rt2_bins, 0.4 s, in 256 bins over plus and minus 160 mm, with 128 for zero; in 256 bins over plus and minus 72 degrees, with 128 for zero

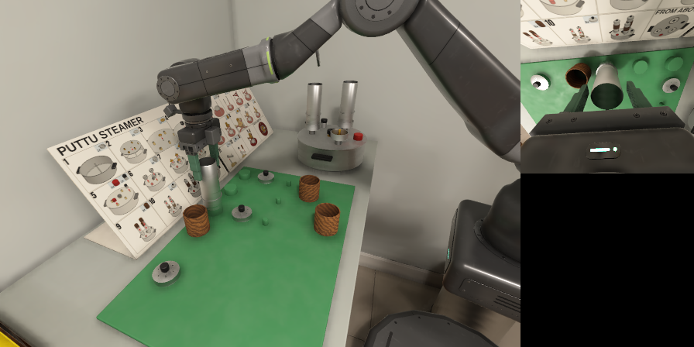R 724 226 148, 0 0 -100, 22 -97 0, 71. Base. Camera 254 604 468, 53 -68 -50, -80 -59 -4

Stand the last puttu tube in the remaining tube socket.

0 128 128 128 128 128 128 184 128 128 128
